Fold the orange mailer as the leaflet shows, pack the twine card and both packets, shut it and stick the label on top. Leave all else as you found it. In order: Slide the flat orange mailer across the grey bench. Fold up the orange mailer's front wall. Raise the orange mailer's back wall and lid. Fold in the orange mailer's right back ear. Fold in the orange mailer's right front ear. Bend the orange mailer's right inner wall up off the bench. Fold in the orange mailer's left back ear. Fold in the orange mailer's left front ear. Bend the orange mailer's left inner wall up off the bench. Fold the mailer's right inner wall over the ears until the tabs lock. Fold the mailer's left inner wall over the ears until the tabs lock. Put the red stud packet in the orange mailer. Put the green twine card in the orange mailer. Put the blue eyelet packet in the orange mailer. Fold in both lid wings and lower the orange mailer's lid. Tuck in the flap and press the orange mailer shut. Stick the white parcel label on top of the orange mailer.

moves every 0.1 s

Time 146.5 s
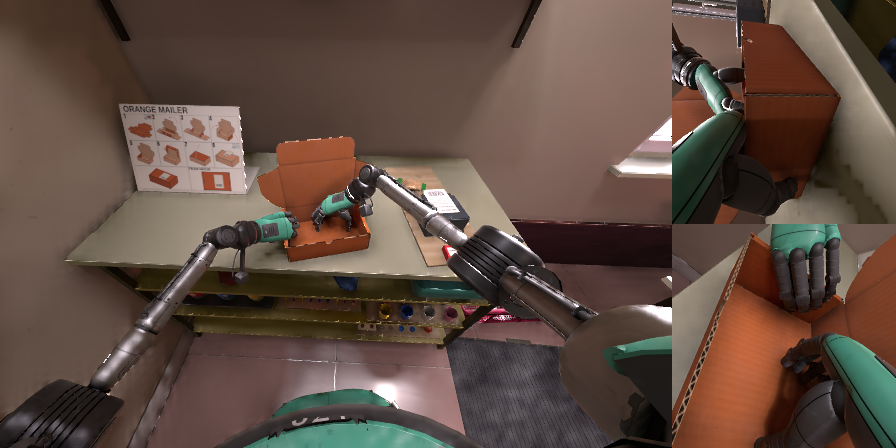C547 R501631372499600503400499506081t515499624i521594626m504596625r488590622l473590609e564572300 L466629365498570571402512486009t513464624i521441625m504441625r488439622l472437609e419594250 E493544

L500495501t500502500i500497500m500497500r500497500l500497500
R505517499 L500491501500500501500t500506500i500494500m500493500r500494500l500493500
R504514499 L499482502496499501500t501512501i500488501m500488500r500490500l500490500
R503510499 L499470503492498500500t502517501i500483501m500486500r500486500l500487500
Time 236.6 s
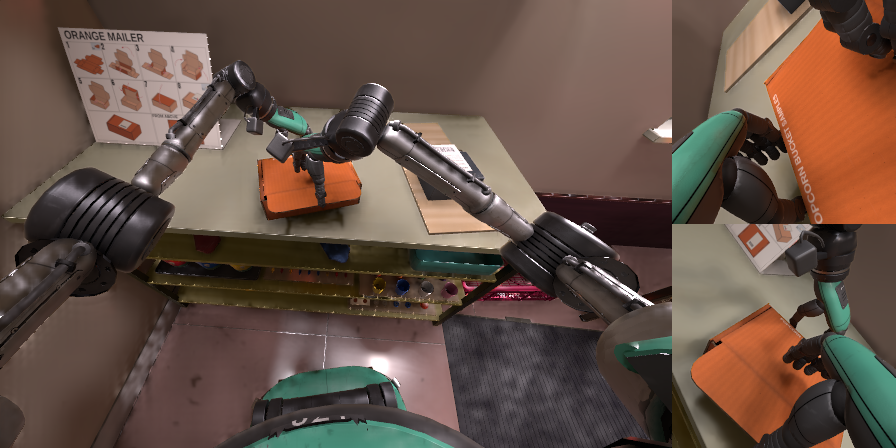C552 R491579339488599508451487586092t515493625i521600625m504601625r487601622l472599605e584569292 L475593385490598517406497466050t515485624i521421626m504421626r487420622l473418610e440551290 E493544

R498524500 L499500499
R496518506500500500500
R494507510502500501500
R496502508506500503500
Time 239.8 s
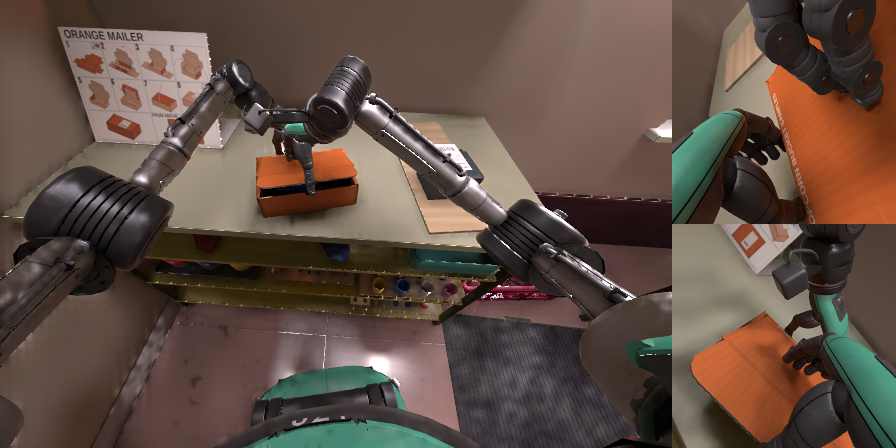C552 R486575345491600501453495588096t517485622i521600625m504601625r487601622l472599605e574566297 L475593385490598517406497466050t515486624i523421625m504421626r487420622l473418610e440550290 E493544

Rt496517504 Li501500500
Rt495520505 Lt502499500
R500503503t495523505 Li501500500
R499511501500501500500t494525505 Li501500500
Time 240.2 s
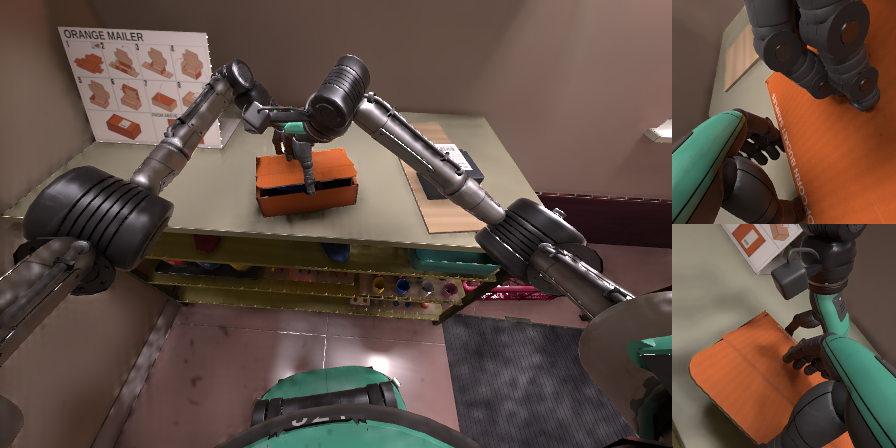C552 R485575345491600501453495588096t517484622i521600625m504601625r487601622l472599605e574566297 L475593385490598517406497466050t514486624i522421625m504421626r487420622l473418610e440550290 E493544

R498520499501502500500t494526505
R499525498505502502500t494526505e510511489
R500525498510501505500t495527505e518514485 Li501500501
R502524499513500506500t495528505 Lt506500501
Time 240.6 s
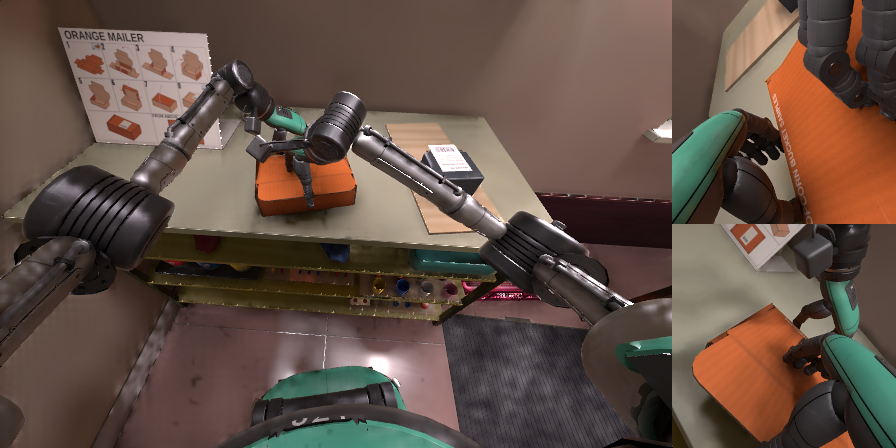C552 R485583343488599508456488589096t515487623i521600625m504602625r487601622l472599605e577571293 L474593385490598517406497466050t512485624i520420625m504421626r487420622l473418610e440550290 E493544

R502522500513500506500t496529505m500498501
R502516502513500506500t496530504m500497501 Lt508500501i503500500
R501511504512500506500t496530504m500496501
R501508505512500506500t496529503 Lt510499500
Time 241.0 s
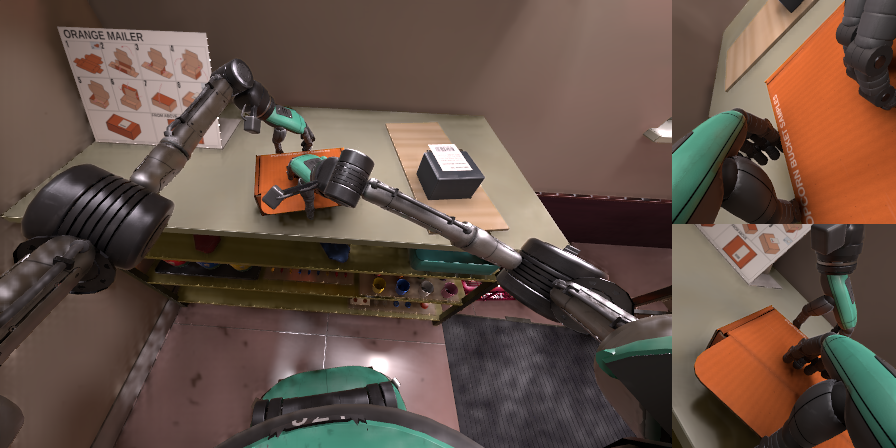C552 R485589342480595525458469585094t515492624i521600625m504602625r487601622l472599605e584577286 L474593385490598518406497467050t511486625i520420626m504421626r487420622l473418610e440550290 E493544

R501505507512500506500 Li504501500
R501504508511500505500t496527502m500497500 Lt511500500
R501502509510500504500t496527502 Lt512500500
Li504502500
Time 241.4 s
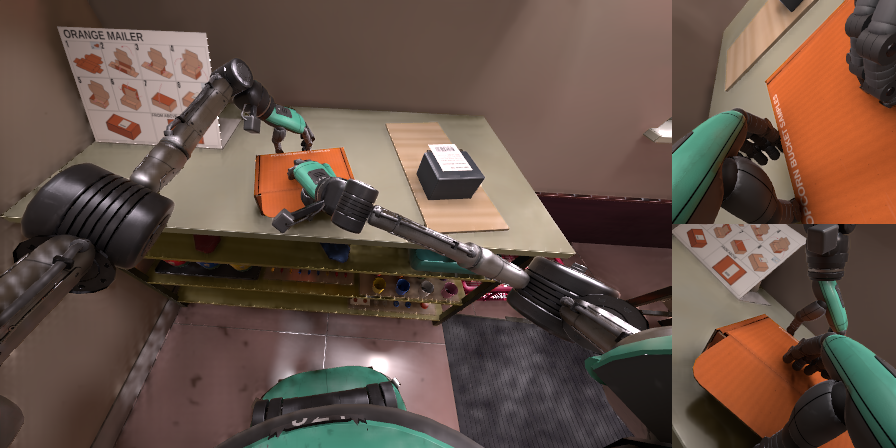C552 R485591343473589537460454580092t515493624i521600625m504599625r487601622l472599605e588580280 L474593385490598518406497466050t511485624i520420626m504421626r487420622l473418610e440550290 E493544

R501498508503500501500 Lt513500499i505502499
R501499507
Rt496525502 Lt514501500
Rm499499501 Li504501500
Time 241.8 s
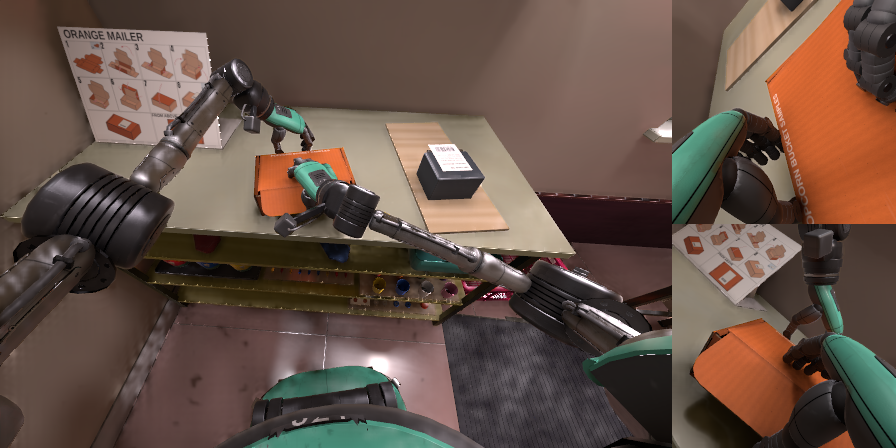C552 R485591343471587540461451578091t515495624i521600625m504600625r487601622l472599605e588581280 L474593385490598518406497466049t513485623i521421625m504421626r487420622l473418610e441550290 E493544

R501499507501500500500 Lt514501500
R500494507506501502500t496524503i500501501 Lt514501500
R499488507510502504500
R499485510511502505500t497522502 Lt514500500
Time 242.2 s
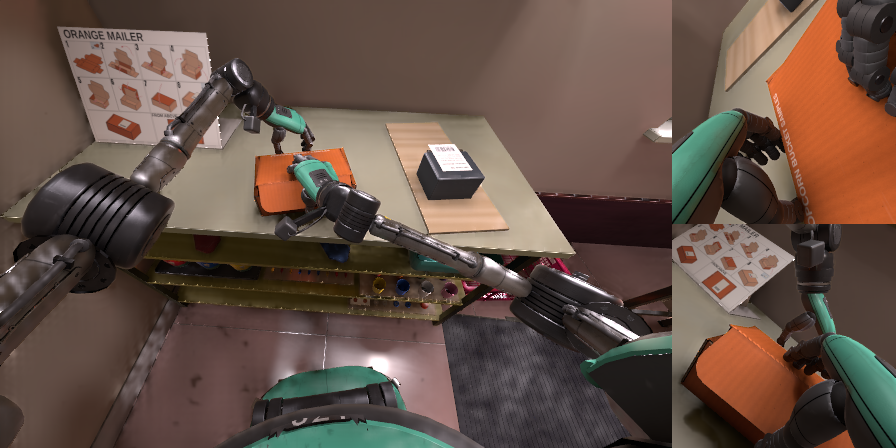C552 R484588344469582547464444574087t512500626i521602625m504601625r487601622l472599605e588582278 L474593385490598517406497467050t515486624i522422625m504421626r487420622l473418610e441550290 E493544

R499483513509501504500t499517501 Li502499501
R498482517t503500500i500499500m500497500r500496500l500498501 Li502499501
R497482520t505495500i500497501m500496500e494489516
R496483521500500500500t504494500i500499500m500498500 Lt506499501i498499500
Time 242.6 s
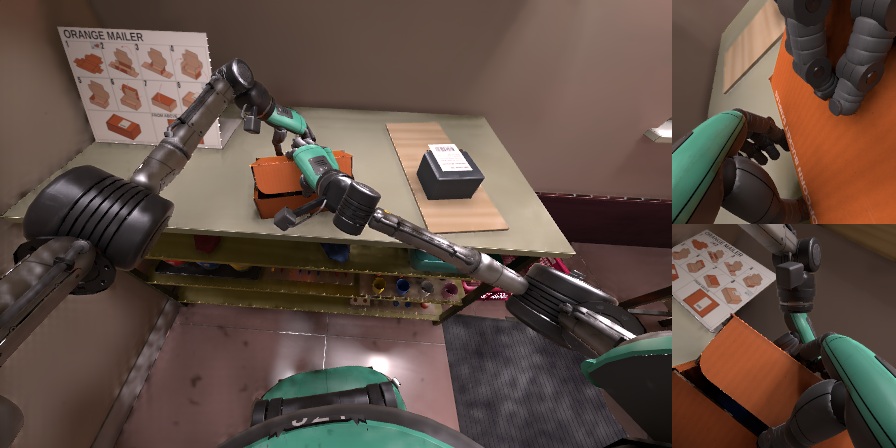C552 R483581350466577554466437570080t513503626i521598627m504598625r487598622l472598606e587581280 L475593384490598517405496468051t522487624i525421626m504421626r487420622l473418610e440550290 E493544

R497486521501500501500t503489498i500502499m500502500r500503500l500503499 Lt504498501i496500500
R497492519t502490498m500503500 Lt502498501
R497498517t502492498i500505498 Lt501497500
R497501515 Lt500497500
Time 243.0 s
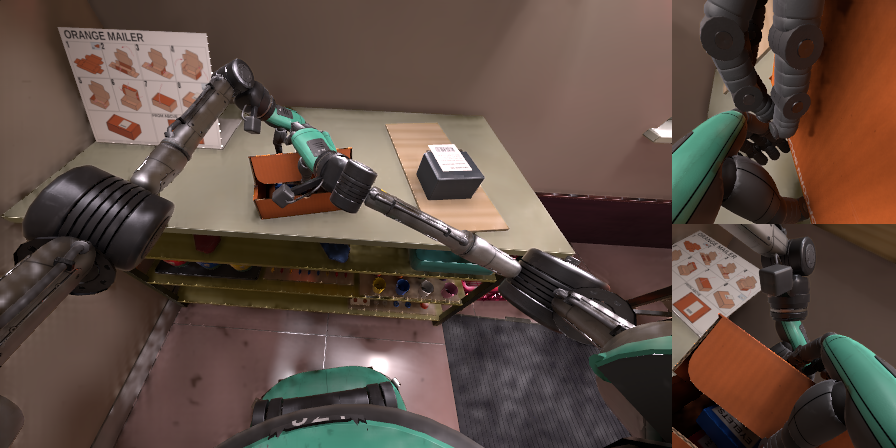C552 R482577357466577554467436569095t516488623i521596627m504600625r487601622l473598605e584579284 L475593384490598517405496468052t520487625i521421626m504421626r487420622l473418610e440550290 E493544

R498502512 Lt500497500
R501500499t500504501 Lt499497500
R504496484t499505501
R505491475502500500500t499506502 Lt498497499
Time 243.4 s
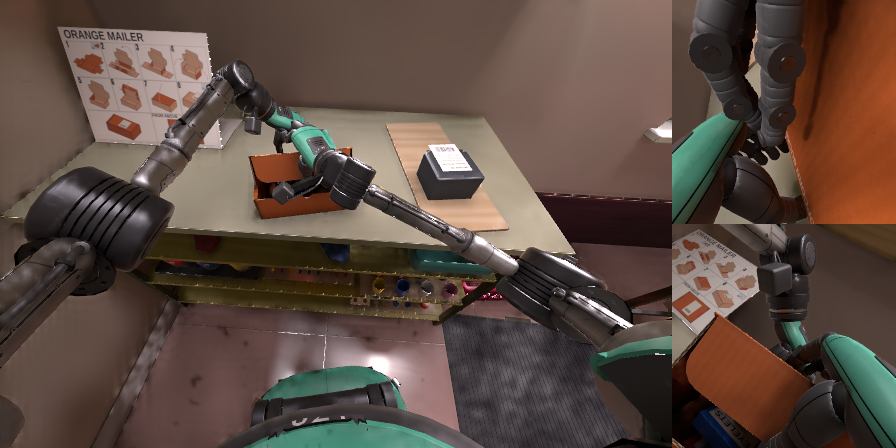C552 R482577357466577554467436569095t516489623i521597627m504600625r487601622l473599605e584579284 L475593384490598517405496467050t518485625i521421626m504421626r487420622l473418610e440551290 E493544

R506486473502500501500t499506502 Lt498498499
R506483474t499506501e511498495 Lt498499499
R506485477e510496498
R504490485t499504500 Lt499501500
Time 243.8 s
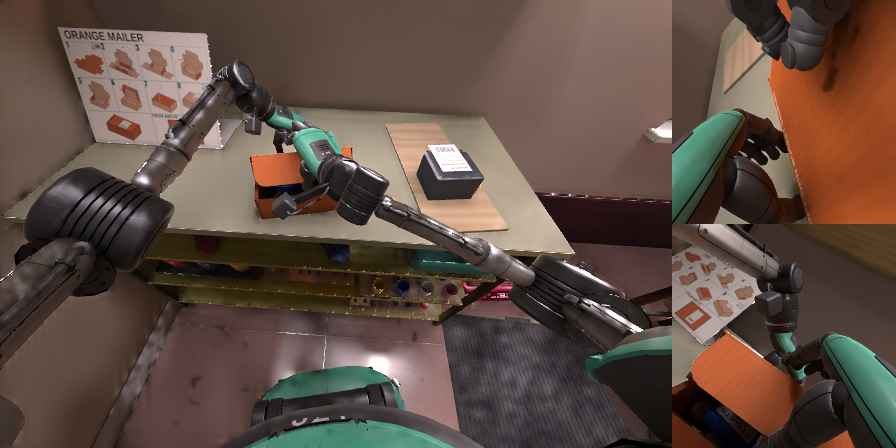C552 R485571347465575556468434568089t515495625i521597627m504600625r487601622l473599605e588579281 L475593384491598517406497467048t516484624i521421626m504421626r487420622l473418610e440551290 E493544

Rt499500500 Lt499502500
Rt500498500
hold
Rt501498500
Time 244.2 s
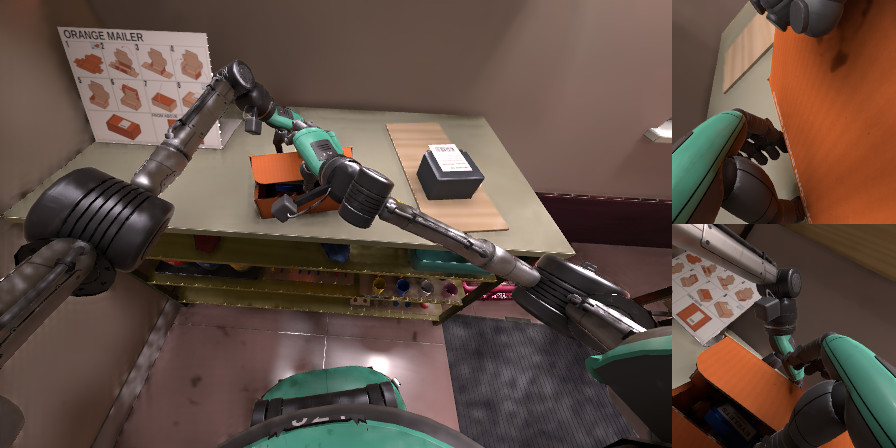C552 R485570346465575556467435568090t515494624i521597627m504600625r487601622l473599605e589579281 L475593384491598517406497467050t515485624i521421626m504421626r487420622l473418610e440551290 E493544

R500499498t500503500m500497500r500498500l500497501
R501498491500501500500t500509500i500499499m500492500r500492500l500492503
R503496485t500511500i500495499m500488500r500489500l500489504
R502491486497501498500t500510500m500488500r500489500l499488502
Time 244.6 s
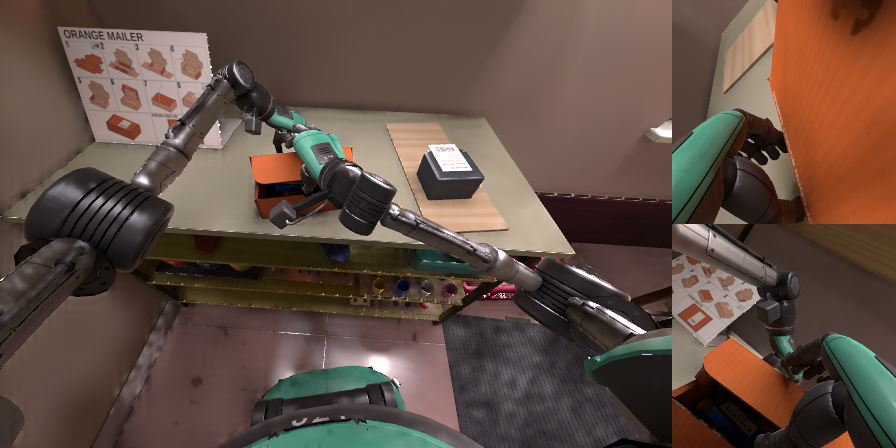C552 R486569342466576556468435569074t515503625i520592627m504591625r487592622l473586610e589579280 L475593384491598517406497467050t515486624i521421626m504421626r487420622l473418610e440551290 E493544

R501486493493501496500t500510500m500488500r500489500l499497500
R499482499491500496500t500510500i500495499m500490500r500489500
R499482502490500496500t500508500i500491500m500495500r500495500l500499499
R499483503490500496500t500502500i500491500m500497500r500495500
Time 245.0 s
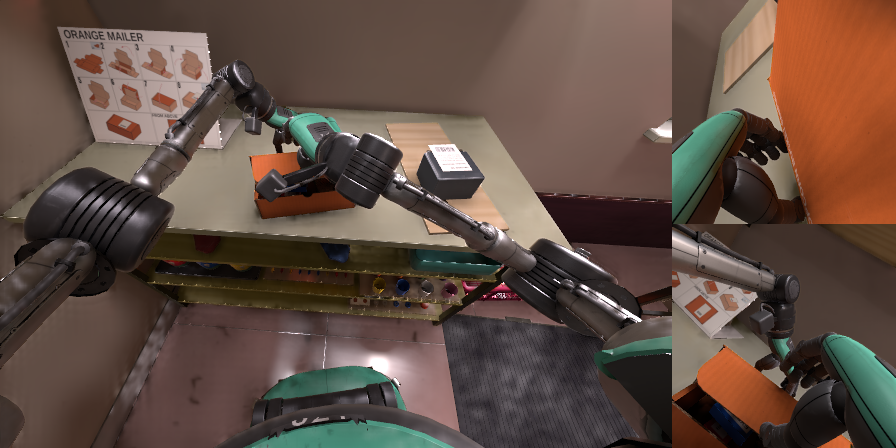C552 R486563341471584546465446577054t515514625i521585626m504580625r487581622l473583609e585576286 L475593384490598517406497467050t515486624i521421626m504421626r487420622l473418610e440551290 E493544

R499485503490500495500t500502500i500491500l500497500
R499487505490500495500t501508499i500499499m500496499
R499490506491500496500t500501500i500500499m500499500
R499492506495500498500t500503500i500497500m500499500
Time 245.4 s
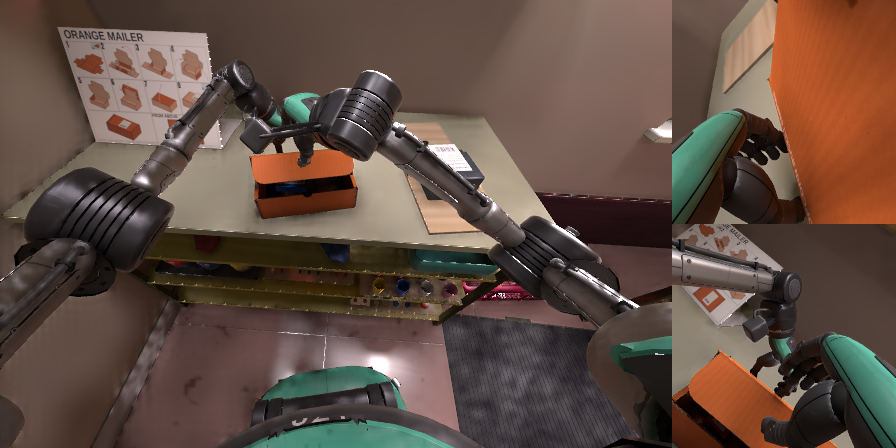C552 R486559343476591534462459583047t515517624i521581625m504578625r487579622l472581609e580571292 L475593384491598517406497467050t515486624i521421626m504421626r487420622l473418610e440551290 E493544

R500493504498500499500t500497500i500497500m500501500
R501495504
R500496503
hold
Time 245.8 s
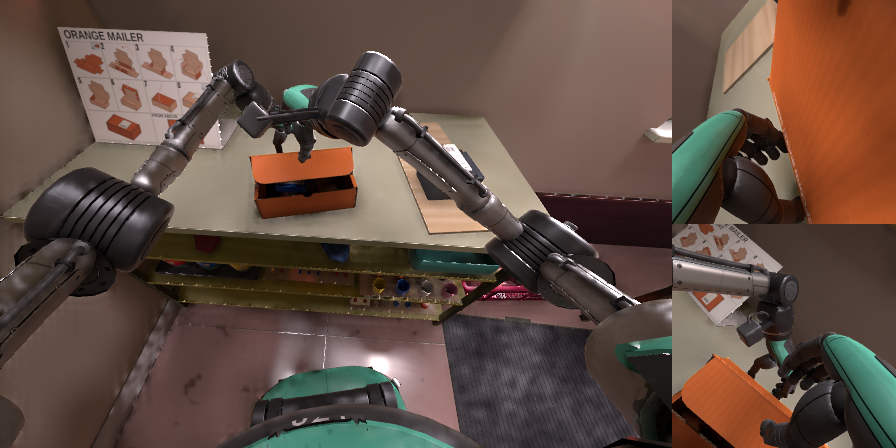C552 R486557344477591534462460583048t515515624i520578625m504578625r487579622l472581609e578569294 L475593384491598517406497467050t515486624i521421626m504421626r487420622l473418610e440551290 E493544

hold
hold
R500519503 L499499501500504500500
R499535506499500500500e509511490 L498499502500508500500
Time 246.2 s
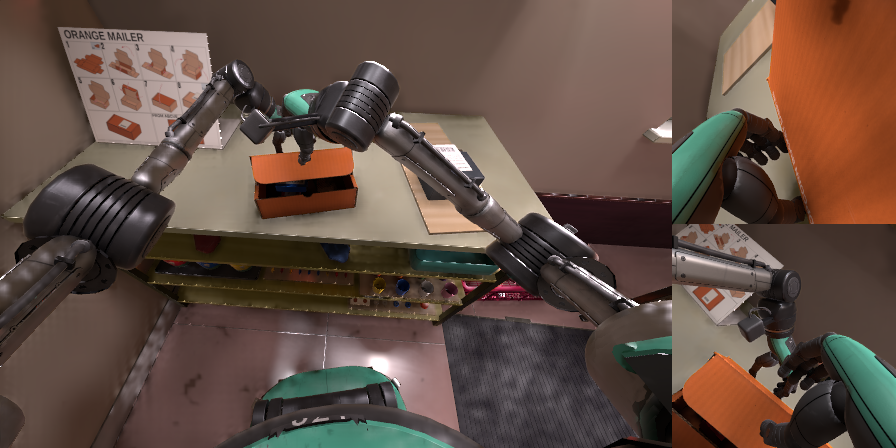C552 R486562345477591534462460583048t515515624i520578625m504578625r487579622l472581609e579570293 L475593385491598517405496470050t515486624i521421626m504421626r487420622l473418610e441550290 E493544

R499536507501500500500 L499499502500507500500
R500521507504500502500
R500513504509500504500
R500510503511500505500t499500500 L500500499
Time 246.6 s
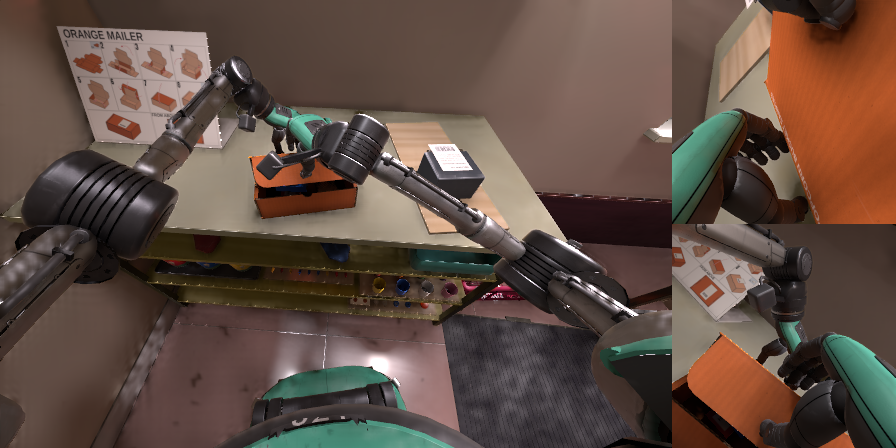C552 R485570347474588540463452580049t516515624i520578625m504578625r487579622l472581609e582574289 L475593385492598518403496475050t515486624i521421626m504421626r487420622l473418610e443546292 E493544

R500509504510500504500
R499509507507500503500
R499509510502500501500t499501500
R498509511497500499500
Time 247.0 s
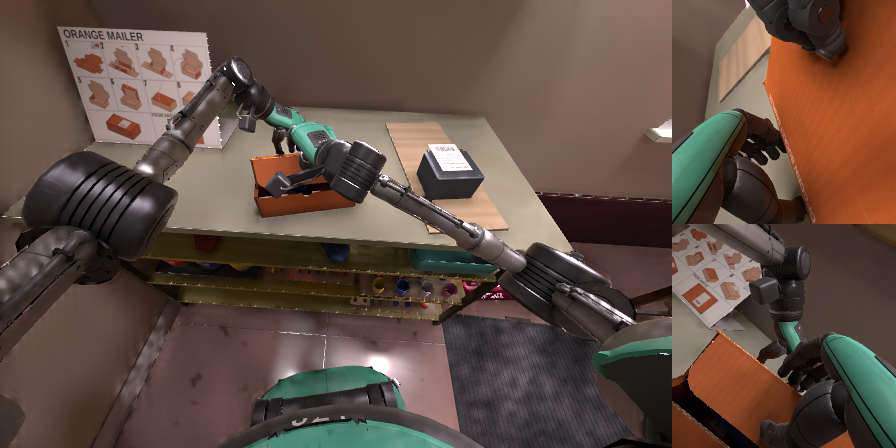C552 R485573350471584546465446576049t515514624i520578625m504578625r487579622l472581609e584577285 L475593385492598518403496475050t515486624i521421626m504421626r487420622l473418610e443547291 E493544

R498506512
R498504511498500499500 Li500500499
R499502508
Rt499502500
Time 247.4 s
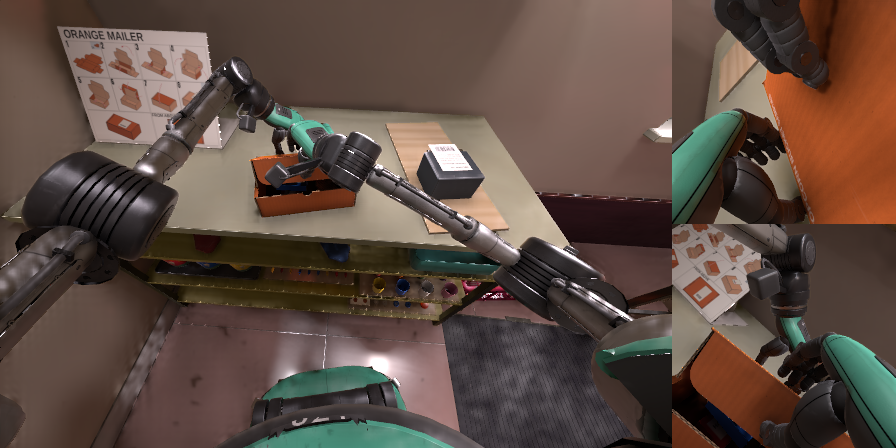C552 R484574354472586543464449578050t515514624i520578625m504578625r487579622l472581609e583576287 L475593385492598518403496474050t515486624i520421625m504421626r487420622l473418610e443547292 E493544

Li501499500
hold
R500501501500500500500t499503500
R499505503496500498500
R499509504491500496500t498504500
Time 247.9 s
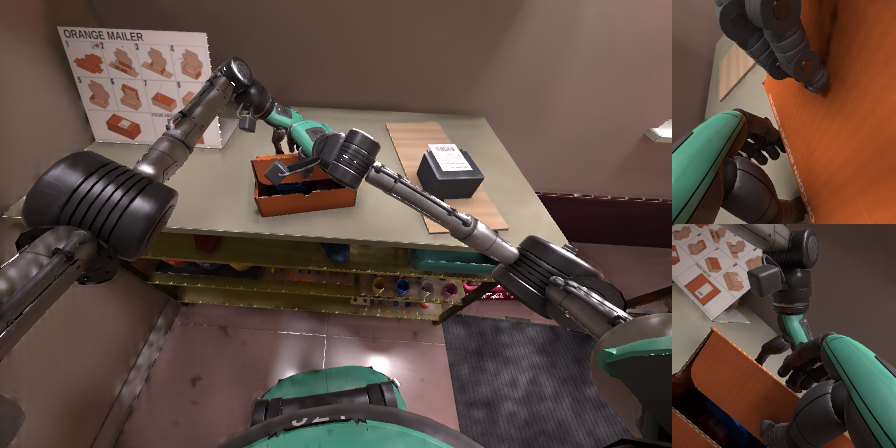C552 R484575354473588540463452580049t515514624i520578625m504578625r487579622l472581609e582576288 L475593385492598518403496474050t515486624i521421625m504421626r487420622l473418610e443547292 E493544

R499511505488500494500
R499510505488500494500 Li501499501
R500510504492500496500t498504500
R501511502
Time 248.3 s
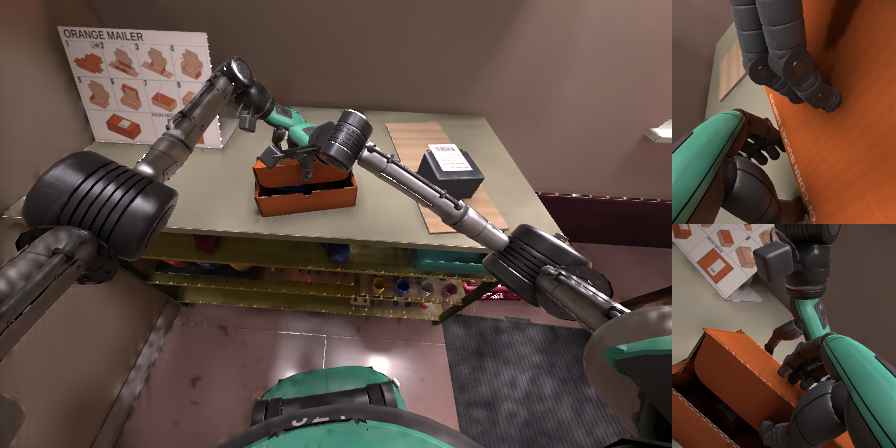C552 R484579355479594528460466585050t516513625i521578625m504578625r487579622l472581609e578573291 L475593385492598518403496474050t515486624i521420626m504421626r487420622l473418610e443547292 E493544

R501512500499500499500t498505500 Li502501500
R501512500t498506500
R501511499t499505500m500500501r500499500l500499500
R501510499t500509499i500498500m500499501r500495500l500494500e503500499
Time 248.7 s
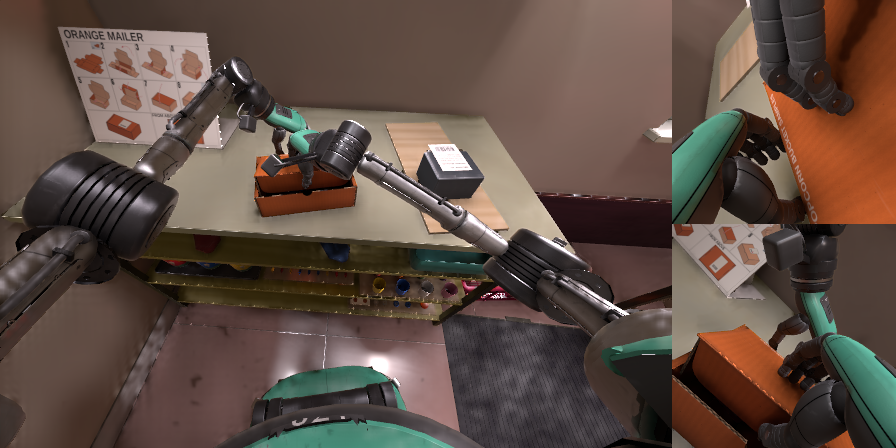C552 R484582354479594528460465585053t515511625i521578625m504580625r487578622l472581609e579575290 L475593385492598518403496474050t515486624i521420626m504421626r487420622l473418610e443547292 E493544

R501508499498500499500t500511498i500496500
Rm500498500
Rt500510499
hold
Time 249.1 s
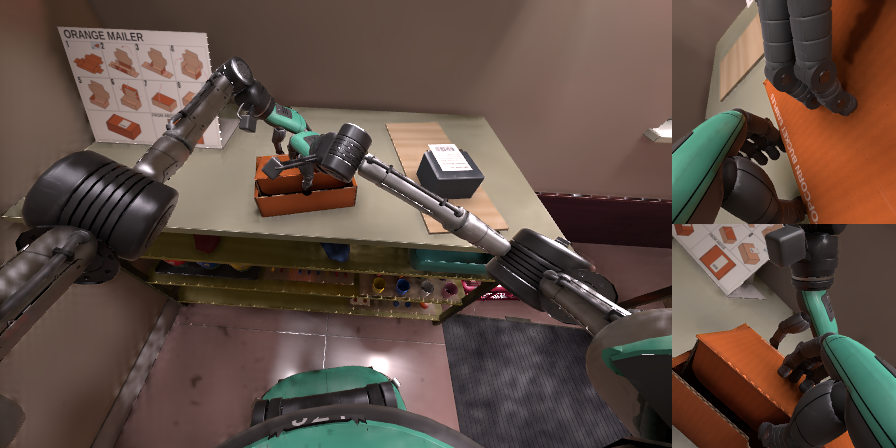C552 R484583354479594528460465585052t516512625i521578625m504580625r487575622l472575609e580574290 L475593385492598518403496474050t515486624i521421626m504421626r487420622l473418610e443547292 E493544

Li501501499
hold
R501505497494501497500t500508499i500497500r500500499l500502500
R501506494490501495500t499504499i501500500m500499500r500503500l500505500
R500506494485500493500t499501500i500501500m500500501r500505500l500507500 Li501499500
